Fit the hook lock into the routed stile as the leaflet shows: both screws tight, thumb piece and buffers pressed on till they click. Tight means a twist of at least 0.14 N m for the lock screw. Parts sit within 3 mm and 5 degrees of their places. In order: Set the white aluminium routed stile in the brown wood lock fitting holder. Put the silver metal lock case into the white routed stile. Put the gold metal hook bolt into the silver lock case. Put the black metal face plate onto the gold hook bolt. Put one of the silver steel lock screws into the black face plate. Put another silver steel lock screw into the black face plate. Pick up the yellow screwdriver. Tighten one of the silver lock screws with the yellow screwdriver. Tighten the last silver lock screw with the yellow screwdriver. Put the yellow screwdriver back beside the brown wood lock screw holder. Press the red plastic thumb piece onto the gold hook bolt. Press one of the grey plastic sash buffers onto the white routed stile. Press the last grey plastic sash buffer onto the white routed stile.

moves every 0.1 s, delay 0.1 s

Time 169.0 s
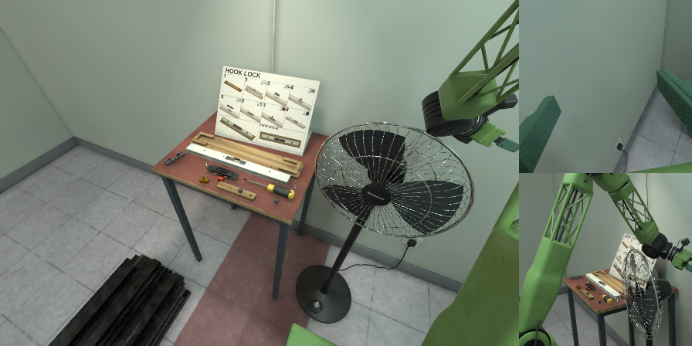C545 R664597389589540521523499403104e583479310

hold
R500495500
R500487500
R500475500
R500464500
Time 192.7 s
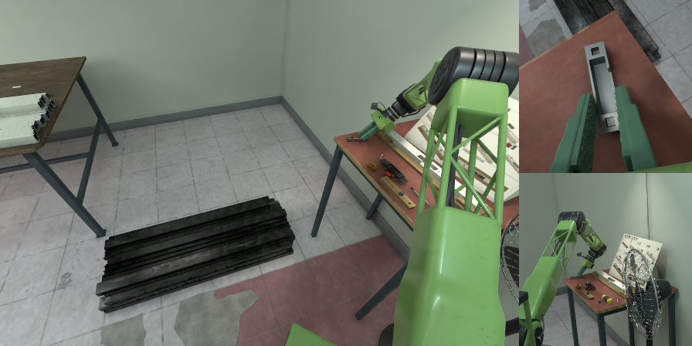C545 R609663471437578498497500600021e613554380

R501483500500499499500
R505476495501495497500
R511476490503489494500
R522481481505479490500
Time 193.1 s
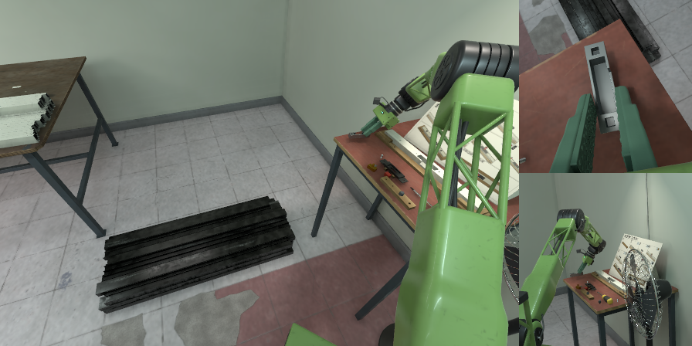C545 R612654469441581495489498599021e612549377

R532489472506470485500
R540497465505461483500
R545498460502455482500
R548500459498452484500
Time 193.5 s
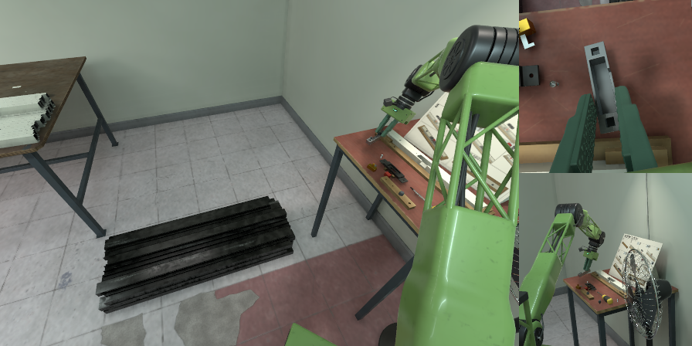C545 R628651455469592477439499579021e610541373

R549499460494451486500
R549498460490450488500
R548498461486451490500
R544497464483455493500
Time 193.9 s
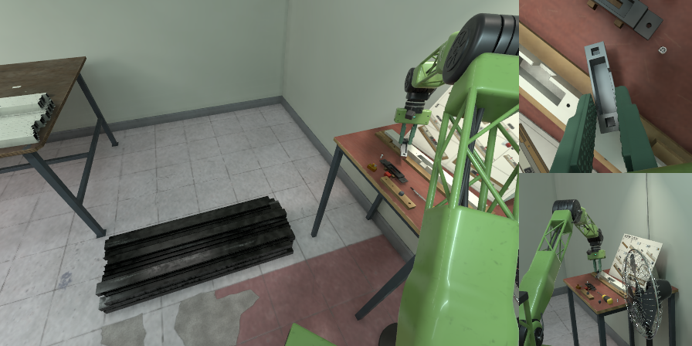C545 R649650438509590458403518517021e608537371

R537497469482462495500
R526500478485473497500
R516503487490483498500
R508505495495492499500
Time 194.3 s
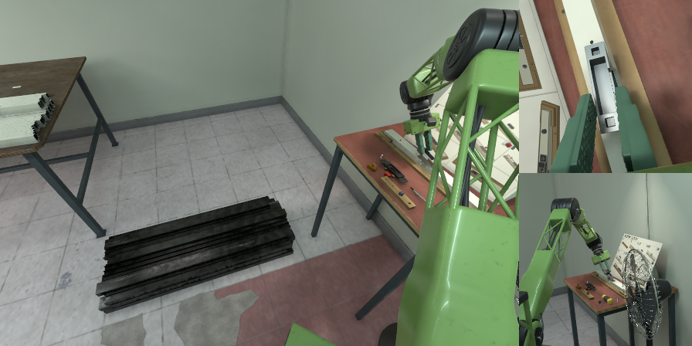C545 R662650428533579449406521472021e607536371

R502504498
hold
hold
hold
R500503500500500499500
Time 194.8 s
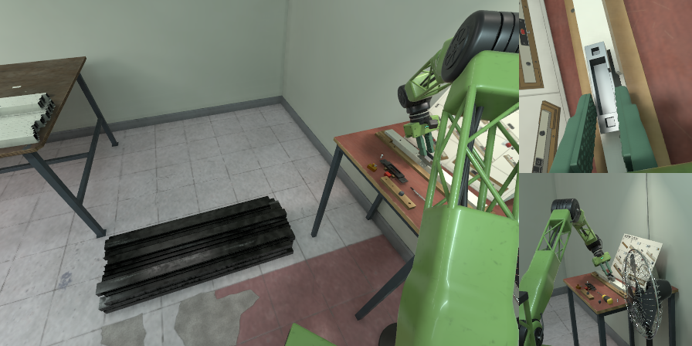C545 R662651428534579449407521470021e607536371

R500506500
R500506500500500499500
R500504499
R499502498
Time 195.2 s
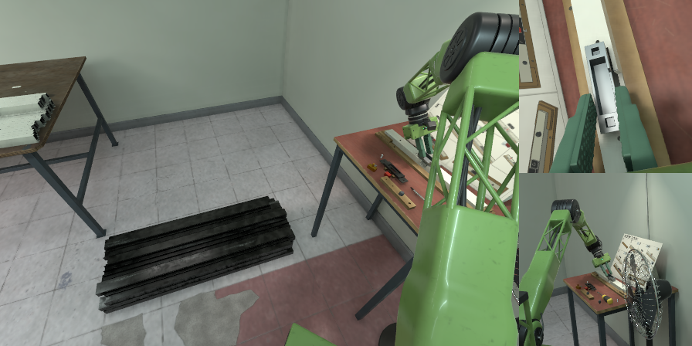C545 R662653428535578449407522470021e607537372

R499501497500500501500
R499500498497500505500
R500501499494500510500
R501504501492500512500
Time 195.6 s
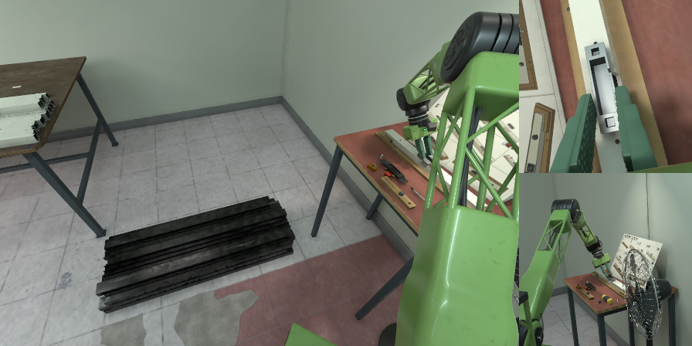C545 R662654427533578448407519469021e607538372

R501504501493500512500
R501505501495500507500
R501505500
R500505501499500500500
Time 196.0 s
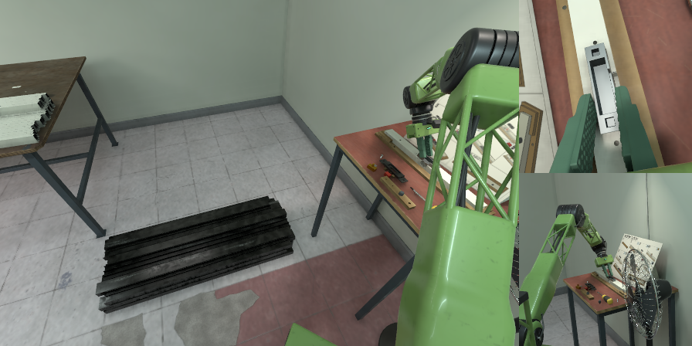C545 R662655427521577440405502468021e612545375

R500504500499500499500
hold
R500501500499500500500
hold
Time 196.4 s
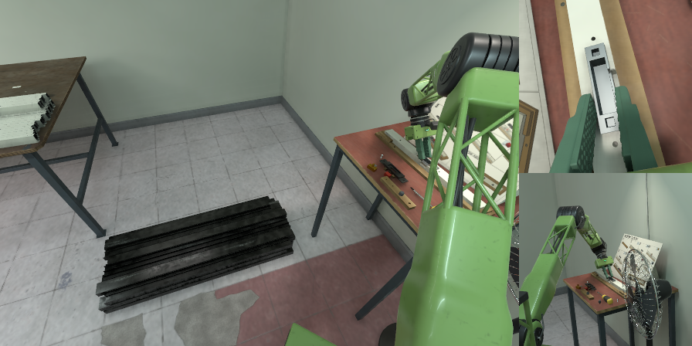C545 R662657428522576439405502468021e612547376

hold
R500500500500500500510
R500500500500500500508
hold
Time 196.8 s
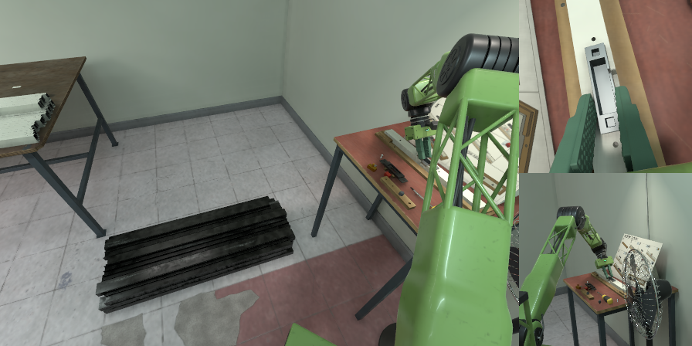C545 R662657428521576438405501468022e612547376

hold
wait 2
R500498500
R499495500
R495491500500499500500
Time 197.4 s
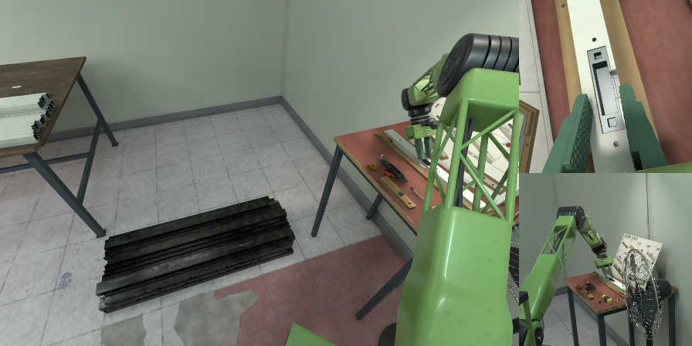C545 R662656428521576438405501468029e612547376

R488489500500497500489
R476490499501495501500
R465492499501494501500
R454494499501492501500
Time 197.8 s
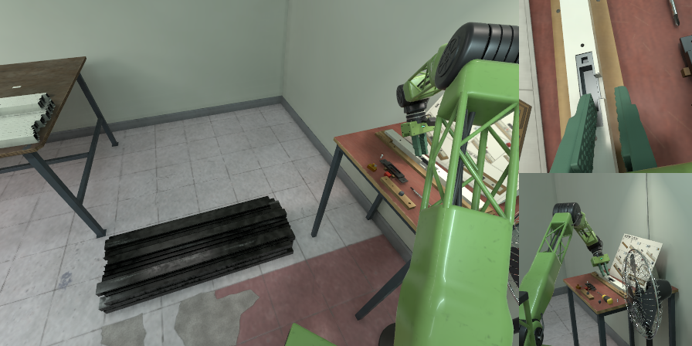C545 R655652427524577440407501463018e608542374

R447497500502490502500
R443497499502489502500
R443497500503489502500
R443497501503489502500
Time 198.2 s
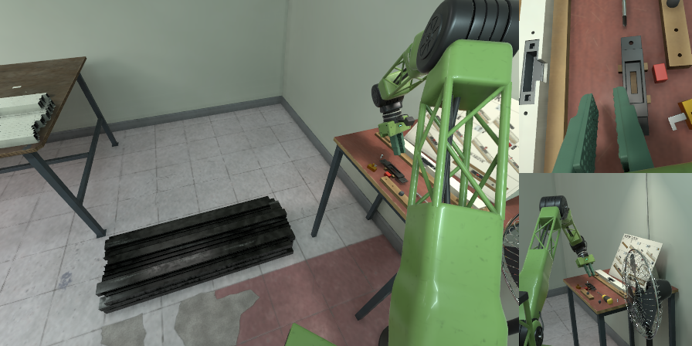C545 R632651427531579447414500450018e592532372

R445497500503489502500
R455498500503492502500
R469499499502494502500
R485500500
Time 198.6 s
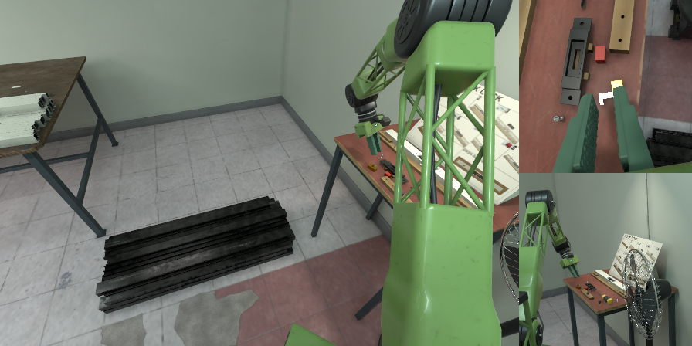C545 R611650427536582455422501438018e576523369

hold
hold
R500500500
R500501499
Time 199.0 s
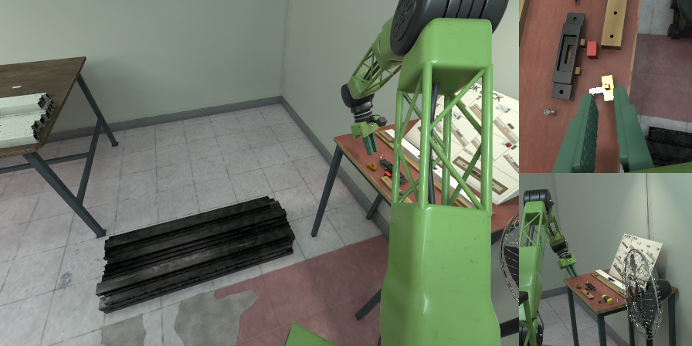C545 R608650426536582456423500436018e574522368

R504507495500502500500
R508513490500504500500
R511520487500505500500
R510523487500505500500
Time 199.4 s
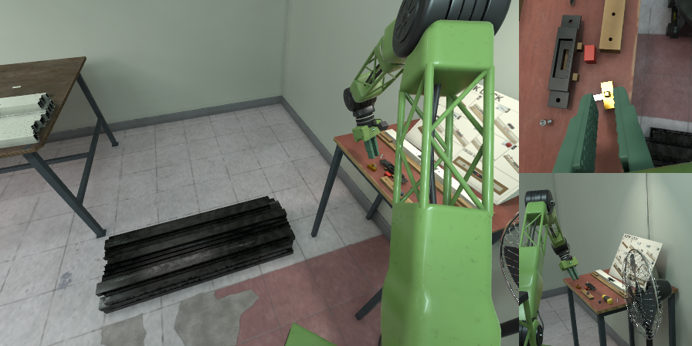C545 R611655423534582454420500440018e577524369

R507521492
R502515497
R499508499
R500504500
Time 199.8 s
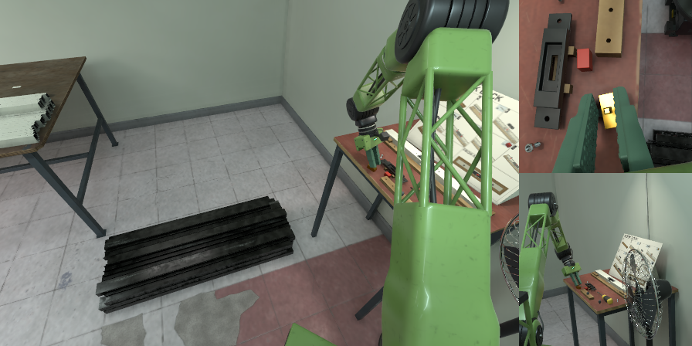C545 R613662421533582453418500442018e579526371

hold
R500500500500500500482
hold
hold
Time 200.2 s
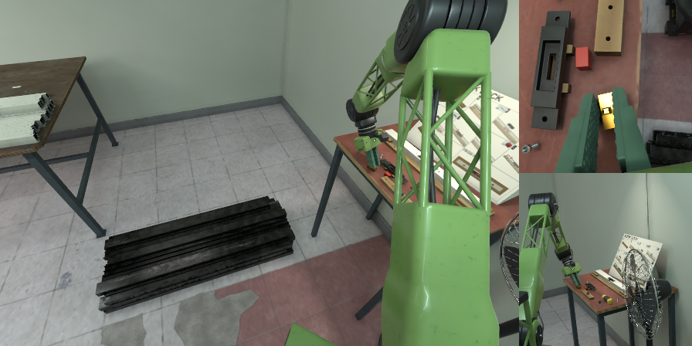C545 R613662421533582453418500442006e579527371

hold
hold
hold
R500492500
R500484500501501500500
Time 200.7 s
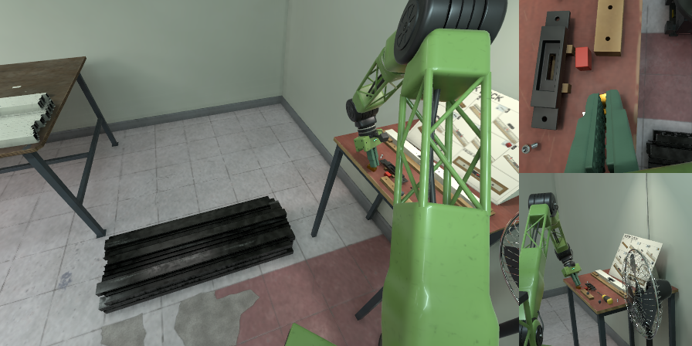C545 R613662421533582453418500442005e579526371

R501477500503504501500
R503476501505509503500
R507480501509518505500
R510489502513527506500
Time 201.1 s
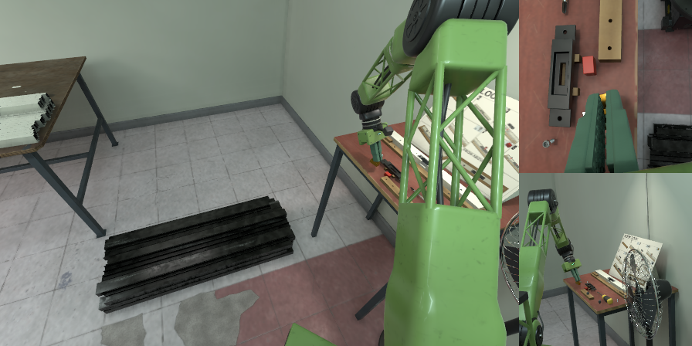C545 R613652421526585455413501451005e582520365

R514497503516535508500
R516500504518541509500
R518501505517544510500
R518500506515545510500
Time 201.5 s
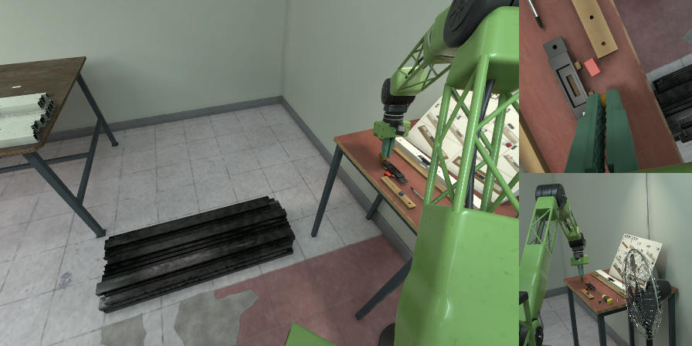C545 R618651422500595468400498494005e593516358

R519500506513546510500
R520499506511547510500
R521499507509547510500
R522499506507546510500
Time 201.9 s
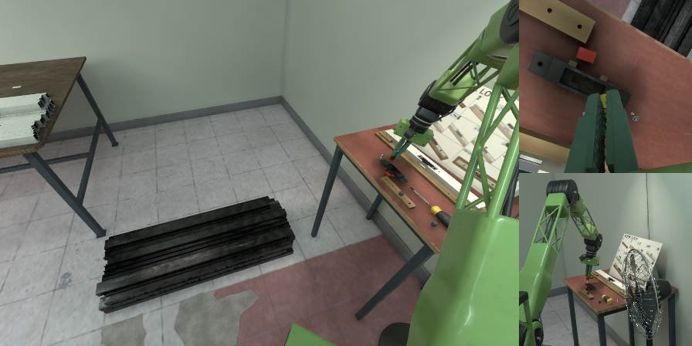C545 R627651425471596500425477563005e611512347

R524499506506546510500
R525498506505547511500
R526498505504546512500
R527499504503546512500
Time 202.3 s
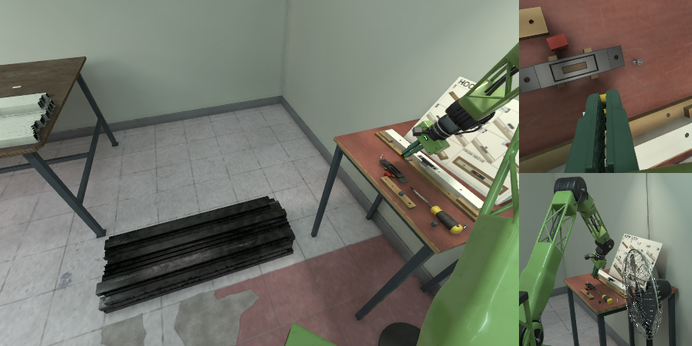C545 R637650428467590530486464592005e619509340

R527500504502545512500
R527499503501545512500
R529499503501544512500
R528499502501543512500
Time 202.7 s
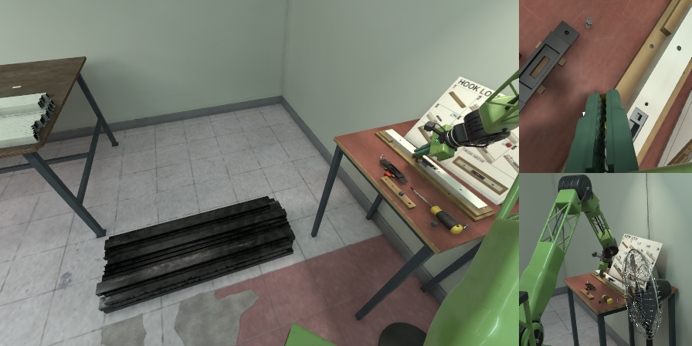C545 R648650429476584549545465582005e622508337

R526500501501539511500
R522501500501532509500
R515504500500522507500
R509505500500514504500
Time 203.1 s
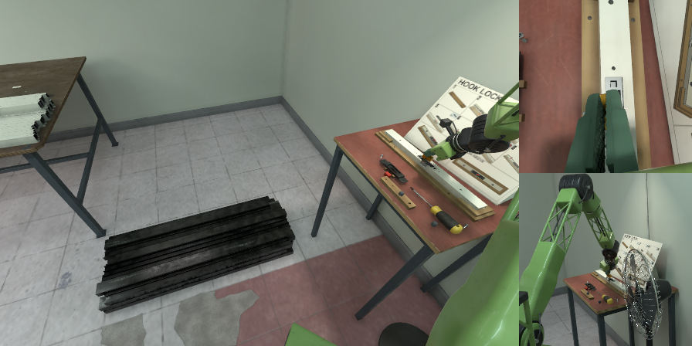C545 R659650430493581559587476543005e623507335

R504505500500507501500
R501504500
hold
hold
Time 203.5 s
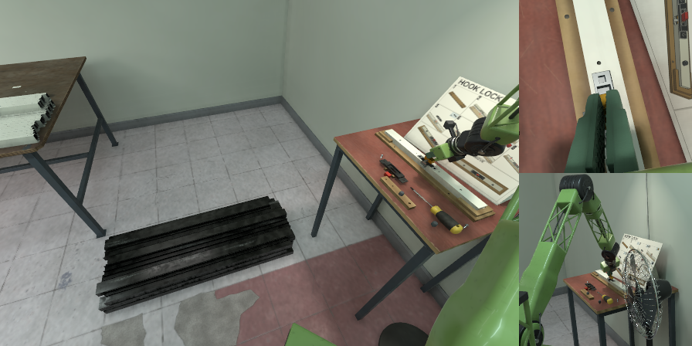C545 R661652430498581559593479531005e624508336

hold
R500503500
R500505501
R500505501
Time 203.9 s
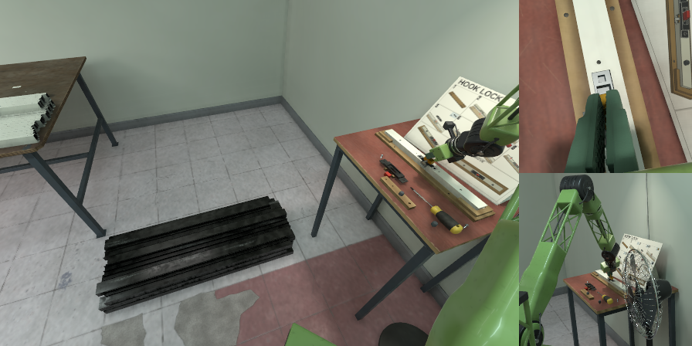C545 R661653430498581559592479532005e624509336

R500503500500500501500
R499502499500500502500
R499501500499500504500
R499500500497500509500
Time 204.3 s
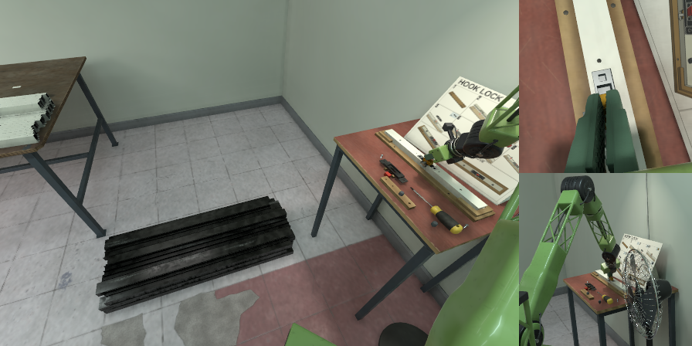C545 R661654430496581559593482532005e625510337

R500501500496500513500
R501503500496500514500
R501504500497500509500
R501505500
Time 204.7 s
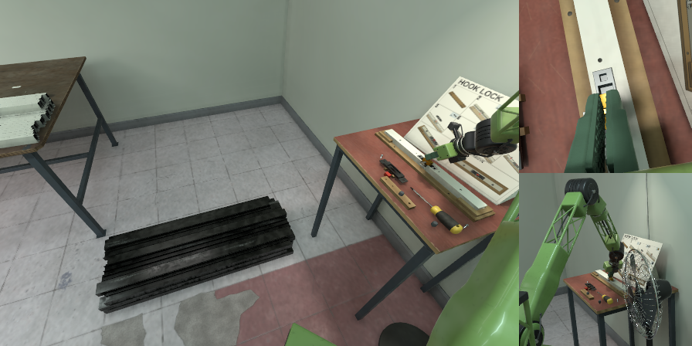C545 R661655430482582554595500532005e630513337

R500505500
R500506500
R500505500
R500504500
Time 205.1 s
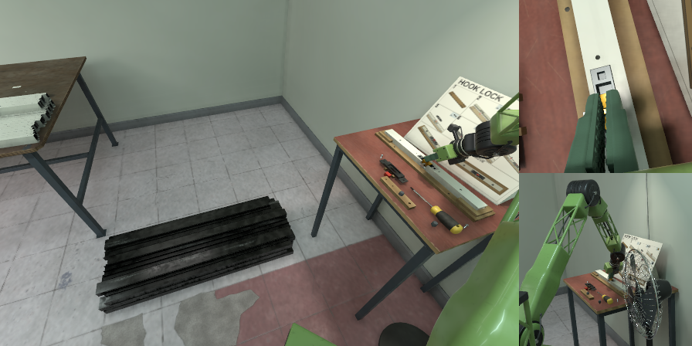C545 R661657430481582554595500532005e631514338

R500502500
hold
hold
R500501500500500500510
R500501500500500500508
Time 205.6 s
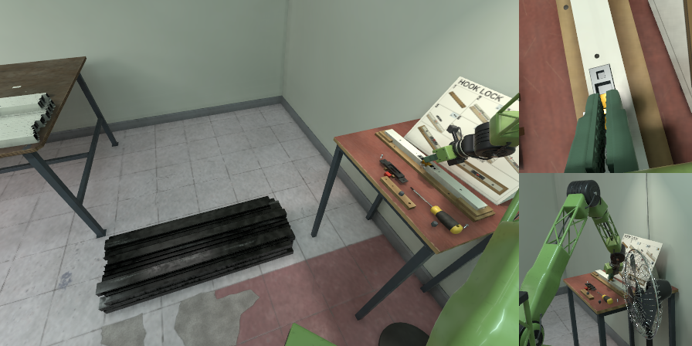C545 R661658431482582554595500532006e631515339

hold
hold
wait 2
R500496500
R499491500
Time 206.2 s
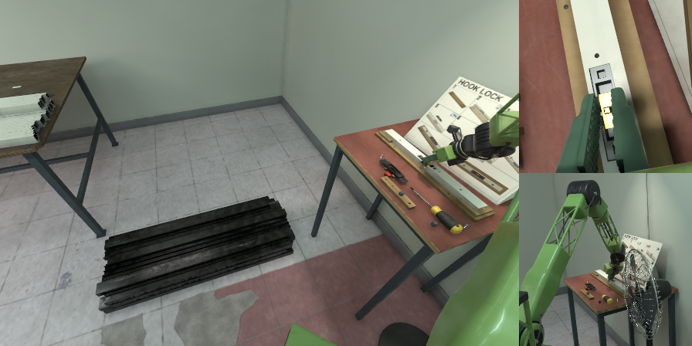C545 R661658430482582554595500532014e631515339

R494487498
R486486495500500500526
R472488491
R460491487
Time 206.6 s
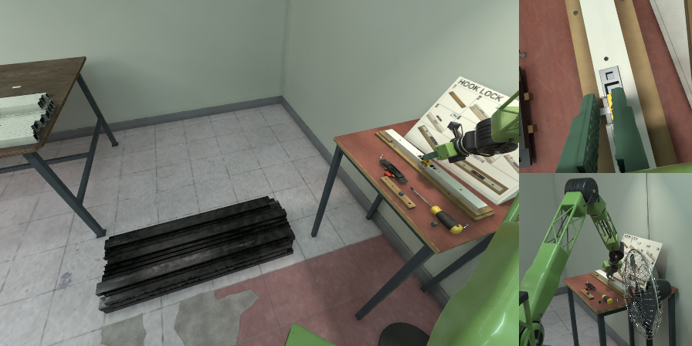C545 R657653429482582554595500532014e625509335

R450495483
R446497481
R453498483
R466499488
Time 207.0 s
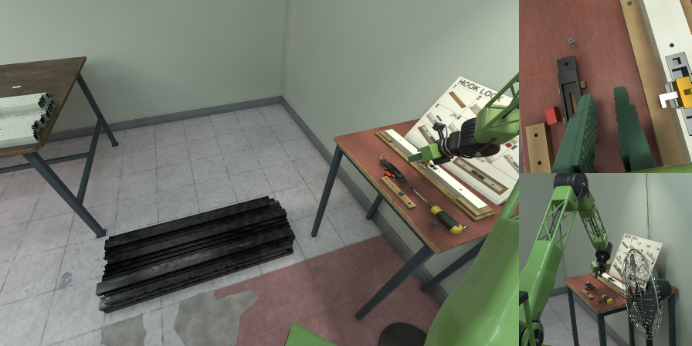C545 R636650421482582554595500532031e613501333

R483500493
hold
hold
hold
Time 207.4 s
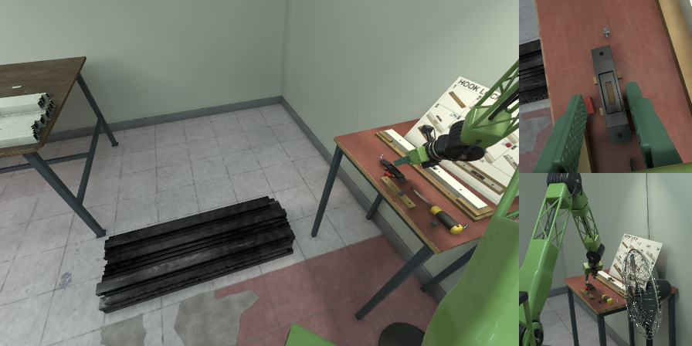C545 R629650419482582554595500532040e611500332

R498507506
R496515511
R495523516500499500500
R496524516
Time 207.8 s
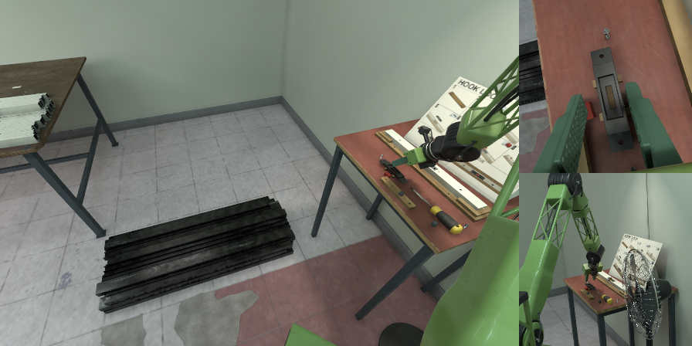C545 R628655422481582554595500532040e612504338

R498521511
R499514503
R500506500
R500503500
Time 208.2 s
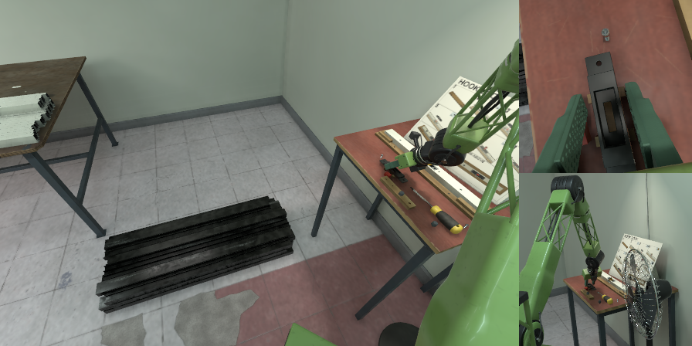C545 R627662426481582554594500533040e613509343

R500501500
hold
R500500500500500500460
hold
